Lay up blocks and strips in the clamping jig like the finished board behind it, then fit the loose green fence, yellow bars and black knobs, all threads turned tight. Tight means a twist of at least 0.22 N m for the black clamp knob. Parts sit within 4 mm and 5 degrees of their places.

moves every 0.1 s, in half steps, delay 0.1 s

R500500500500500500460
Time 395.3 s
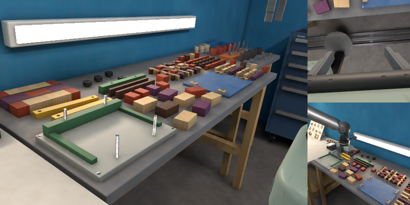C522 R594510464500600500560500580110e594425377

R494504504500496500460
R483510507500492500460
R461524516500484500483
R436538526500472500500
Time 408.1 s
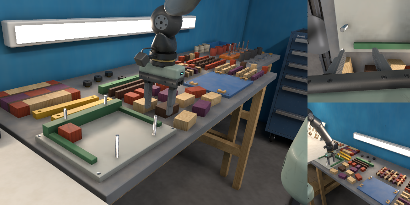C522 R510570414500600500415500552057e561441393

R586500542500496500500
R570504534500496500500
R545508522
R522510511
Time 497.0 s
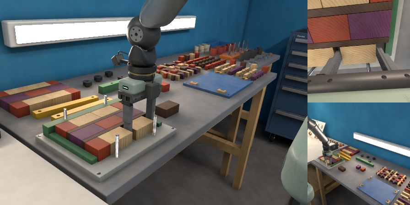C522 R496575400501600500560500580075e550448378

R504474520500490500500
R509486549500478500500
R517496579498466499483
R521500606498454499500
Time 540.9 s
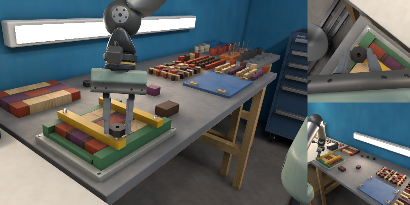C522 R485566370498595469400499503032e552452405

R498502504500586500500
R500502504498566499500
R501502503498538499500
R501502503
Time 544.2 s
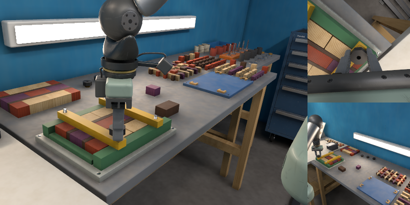C522 R486567371500600500512500401032e550454404

R499500502500616500500
R499500502500616500500
R501500503500616500500
R501500503499618502500
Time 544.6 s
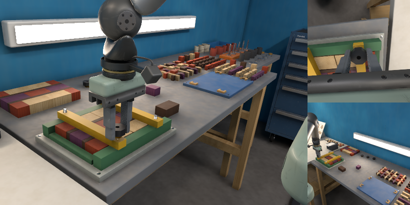C522 R486567371500600500429500429032e551450394

R501500503500618500500
R501500503500616500500
R503500504500616500500
R503500504499616502500
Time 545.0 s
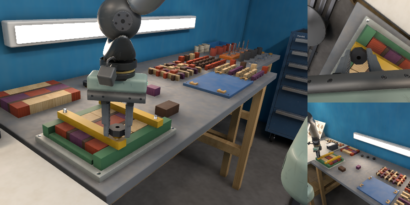C522 R485567371500600500401500511032e551448386

R503500504500616500500
R503500504500618500500e502494454
R503500504502618501500
R505500503502618501500
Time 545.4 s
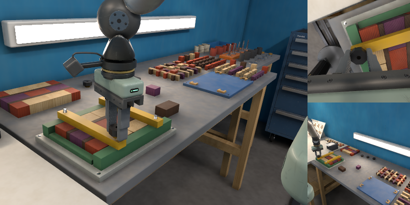C522 R485567371500600500447500585032e551447377

R505500503500616500500
R505500503500616500500
R504500502500616500500
R504500500500618500500
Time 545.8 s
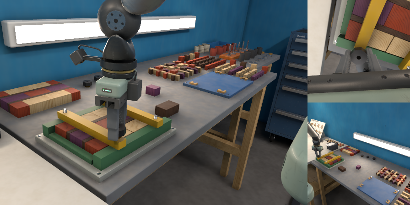C522 R485567371500600500533500594032e552447368

R504500500500618500500
R504500500500616500500
R504500500501616498500
R503500499500616500500
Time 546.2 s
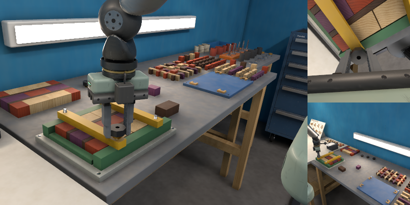C522 R485567371499600500590501543032e552448360

R503500499500616500500
R503498499500616500500e501516452
R501498498500616500500
R501498498500616500500
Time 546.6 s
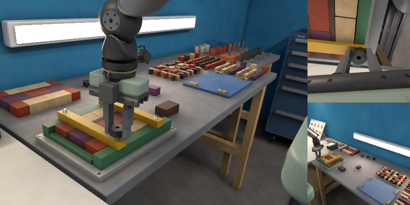C522 R485567371500600500585500447032e553451350

R500498500500618500500
R500498500500590500500
R500498500500542500500
hold
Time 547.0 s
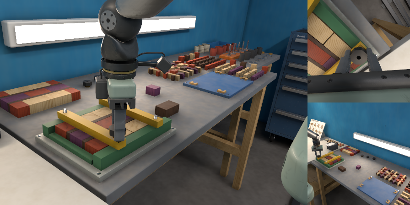C522 R486567371500600500519500402032e553455342

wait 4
R499496502
hold
hold
R499496502500500500512
hold
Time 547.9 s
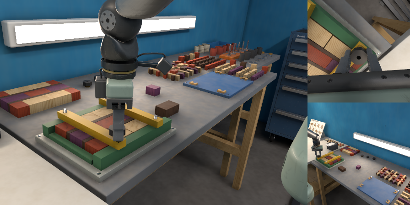C522 R486567371500600500515500401032e552455341

hold
hold
R501502498500472500500
R501502498500426500500
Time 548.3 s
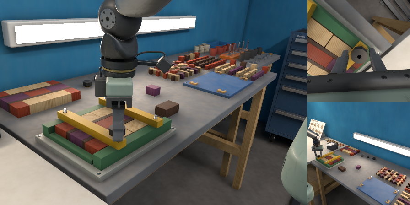C522 R485567371500600500515500401044e553455341

R502500501500394500500
R501498503500384500500
R500500500500384500500
R498500499500384500500
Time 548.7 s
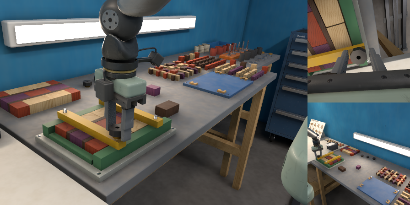C522 R486567371500600500576500435044e553451349

R500500500500384500500e500490536
R500498500500384500500
R500500500501384498500
R499500502501384498500
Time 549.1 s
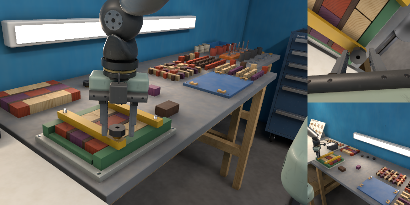C522 R486567371499600500598500519044e553449358

R500500500498384499500
R500500500498384499500
R500500500500384500500
R501500498500382500500
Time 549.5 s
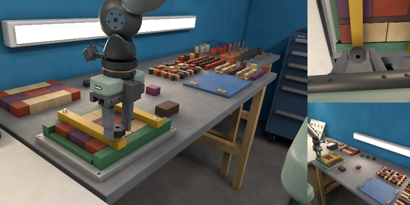C522 R486567371500600500557500582044e552447367

R502500501500384500500
R500500500500384500500
R500500500500384500500
R500500500500384500500
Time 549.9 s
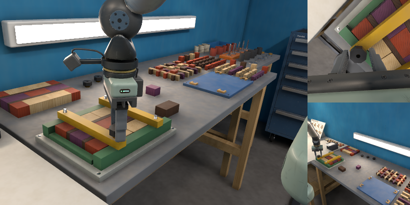C522 R486567371500600500460500592044e552447376

R500500500500384500500e498502530
R500500500500384500500
R500500500500384500500
R499500502500384500500
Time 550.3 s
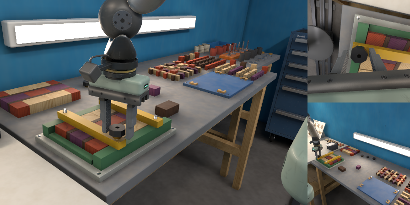C522 R486567371500600500403500525044e552447384

R500500500500384500500
R500500500500384500500
R500500500500384500500
R500500500500384500500
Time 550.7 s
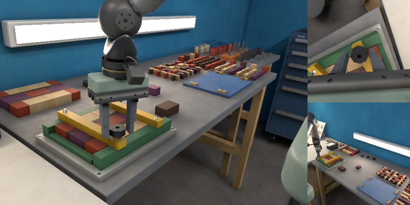C522 R485567371500600500420500441044e551449393

R500500500500384500500
R500502500500384500500
R500502500500410500500
R500500500500458500500
